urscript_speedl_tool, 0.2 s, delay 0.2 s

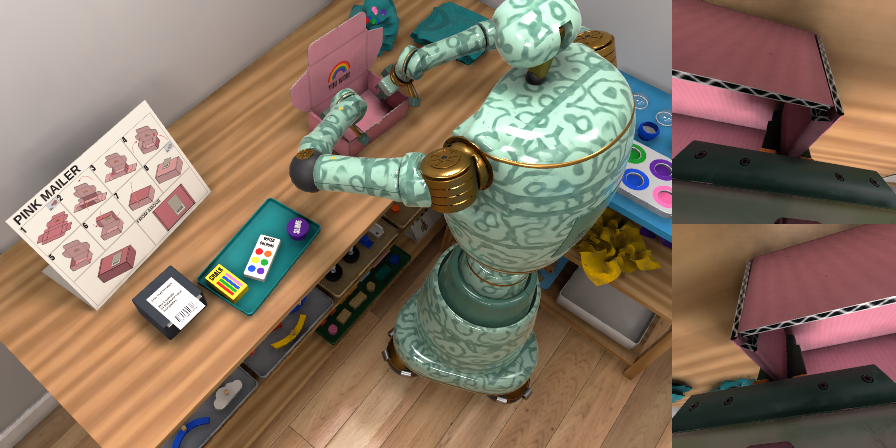R 141 1317 1310, -32 89 33, -72 0 -69, 9. L -29 1321 1147, -30 90 31, -72 0 -69, 9. Base. Camera 1341, 0 84 54, 100 0 0

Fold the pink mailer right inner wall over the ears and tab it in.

speedl(in_tool([-0.002, 0.000, -0.004, 0.02, 0.02, 0.03]), a=5) # right
rq_move(237) # right
speedl(in_tool([0.000, 0.000, 0.000, 0.00, 0.00, 0.00]), a=5) # left
rq_move(239) # left
set_base([0.000, 0.000, 0.00])
